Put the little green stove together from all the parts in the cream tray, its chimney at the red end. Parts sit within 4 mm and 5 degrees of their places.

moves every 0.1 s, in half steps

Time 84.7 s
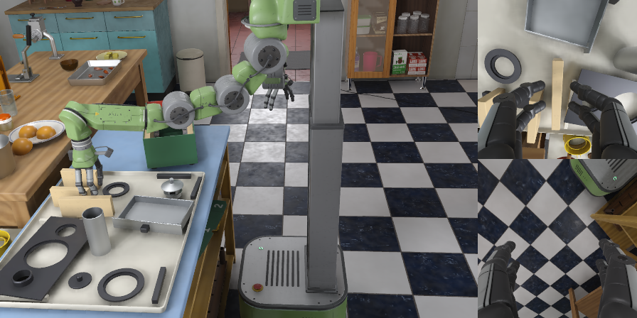C529 R538743823500600500424500435126t518426647i518574647m482574647r482426647e528682747 L371712598500600500498500400038t518527647i518473646m482473646r482527646e447655612

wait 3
L502500500
hold
hold
L502498500
hold
hold
L502508499500502500500
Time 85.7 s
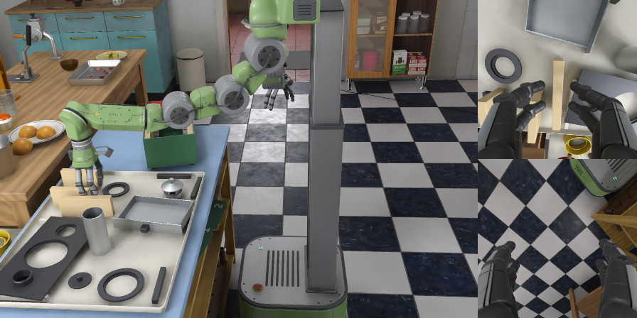C529 R538743823500600500424500435126t518426647i518574647m482574647r482426647e528682747 L371713598500600500498500400038t518527647i518473646m482473646r482527646e447655613

L502518499
L502530499
L502536500
L502534499
Re500508500 L502528499500502502500e500502500
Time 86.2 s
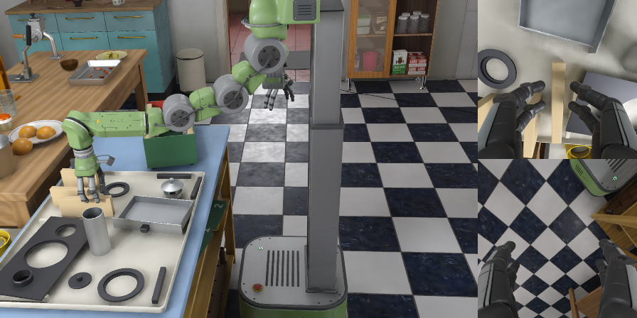C529 R538743823500600500424500435126t518426647i518574647m482574647r482426647e528682747 L371721598500600500497500400038t518527647i518473646m482473646r482527646e447657612

L502516499
L504508501
hold
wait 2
Lt500494500i500505500m500505500r500495500
Lt500489500i500511500m500511500r500490500
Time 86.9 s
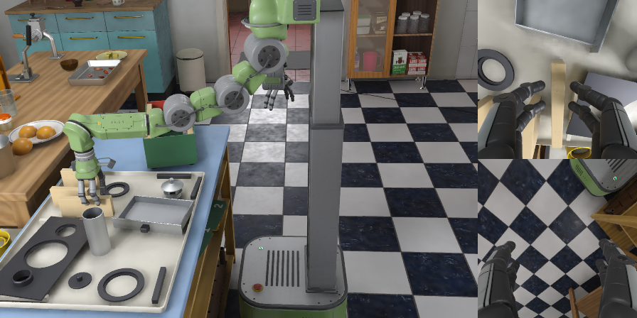C529 R538743823500600500424500435126t518426647i518574647m482574647r482426647e528683747 L371722598500600500496500400036t518526647i518473646m482474646r482526646e447657613

Lt500488500i500511500m500511500r500489500
Lt500497499i500504499m500504499r500496499
Lt500490496i500514495m500514495r500485495
Lt500482491i500527487m500526487r500474487
Lt500476488i500534482m500533482r500466482
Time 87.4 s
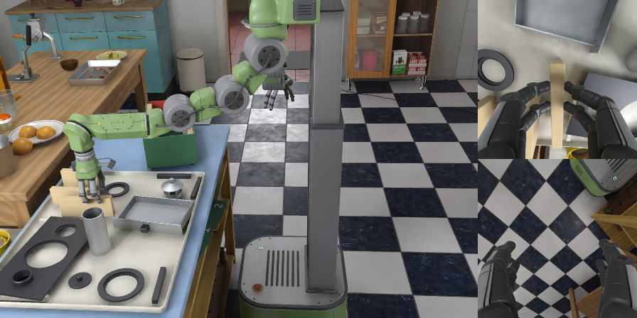C529 R538743823500600500424500435126t518426647i518574647m482574647r482426647e528683747 L371723598500600500496500400016t518516645i518484645m482484645r482516645e447657613

Lt500476488i500533482m500533482r500467482
hold
Lt500477488
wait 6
L502484500
L502466500
L502438500
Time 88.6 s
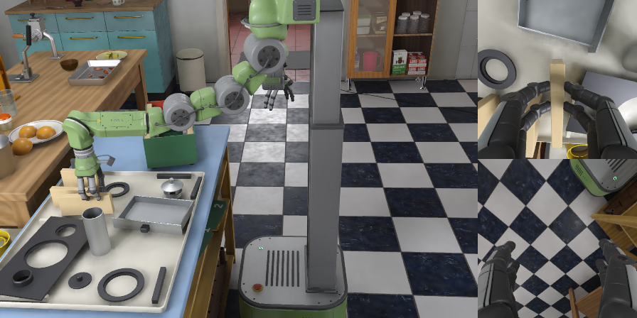C529 R538743823500600500424500435126t518426647i518574647m482574647r482426647e528683747 L371719598500600500496500400015t518515645i518484645m482484645r482516645e447657613

L501414504
L495396521502506500500
L488394542504512499500
L479410575504520499500
L475436601506528499500
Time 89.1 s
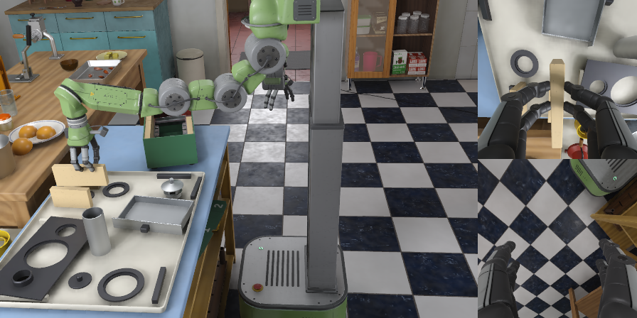C529 R538743823500600500424500435126t518426647i518574647m482574647r482426647e528683747 L368696609500600502486502401015t518515645i518484645m482485645r482516645e444645616

L476460620506532499500
L481472627508534500500
L491476629509534498500
L499476629507534497500
L507476629506534499500
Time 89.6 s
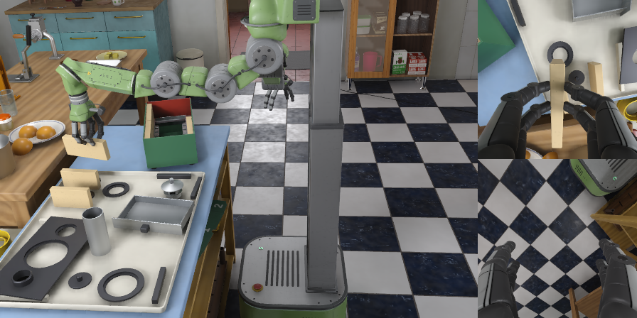C529 R538743823500600500424500435126t518426647i518574647m482574647r482426647e528683747 L364690642504600507457508410015t518515645i518484645m482485645r482516645e439636630

L514478628508534500500
L524478629509534498500
L532478627507534496500
L542476622507534496500
L549476618507532496500
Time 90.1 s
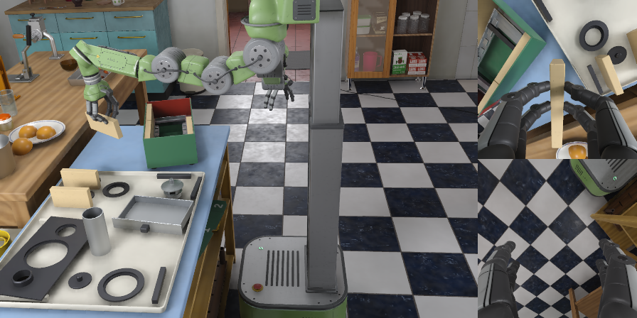C529 R538743823500600499424500435126t518426647i518574647m482574647r482426647e528683747 L370685672510599510435514425015t518515645i518484645m482485645r482516645e439630646

L557478616507532496500
L565478611505534495500
L574478605505534495500
L581478601505534495500
L590478592505534495500
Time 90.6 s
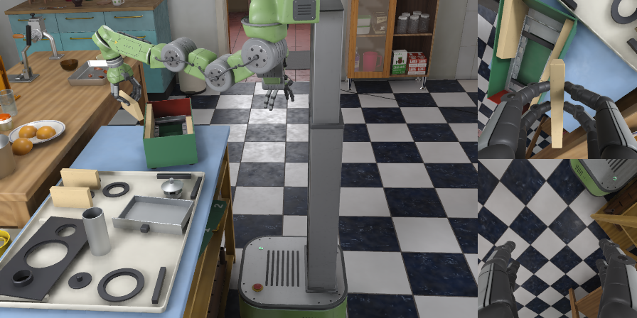C529 R538743823500600499424500435126t518426647i518574647m482574647r482426647e528683747 L390680704517598510415520451015t518515645i518484645m482485645r482516645e446626661

L593476587506534493500
L599478580504532493500
L602480575504532493500
L602492567504532493500t500478489i500533481r500467481
L596508557504530493500
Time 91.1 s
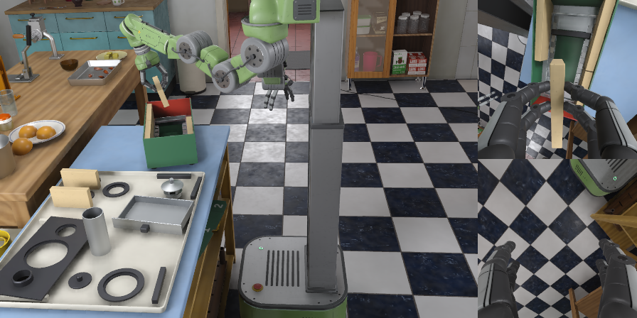C529 R538743823500600499424500435126t518426647i518574647m482574647r482426647e528683747 L415677725525597506406526478015t518515645i518484645m482485645r482516645e458623671

L579540541501524494500
L554566525501516496500
L531586509501508496500
L512588501502504499500
L503574497
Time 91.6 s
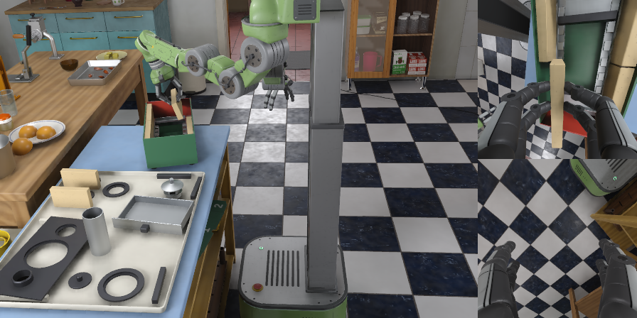C529 R538743823500600500424500435126t518426647i518574647m482574647r482426647e528683747 L425696730528596503405529489015t518515645i518484645m482485645r482516645e464636674

L500552498
L502528499
L503514497
hold
hold
hold
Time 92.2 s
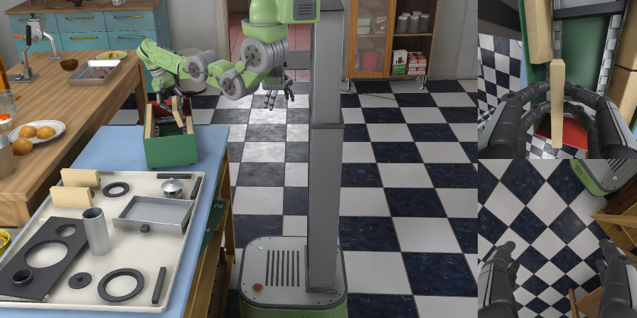C529 R538743823500600499424500435126t518426647i518574647m482574647r482426647e528683747 L425702729528596504405528489015t518515645i518484645m482485645r482516645e464642674

L502496499
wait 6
L501498496
hold
hold
L503496497
hold
hold
L506498501502500499500
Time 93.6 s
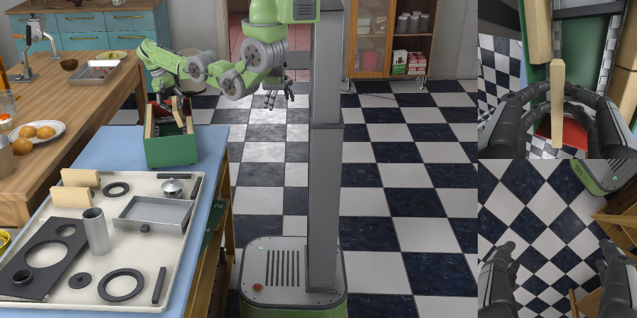C529 R538743823500600499424500435126t518426647i518574647m482574647r482426647e528683747 L425702729528596504405528489015t518515645i518484645m482485645r482516645e464642674

L511500505505500497500
Re500498502 L516502510e506518501
L520504511
L525504508502500500500
L526500504
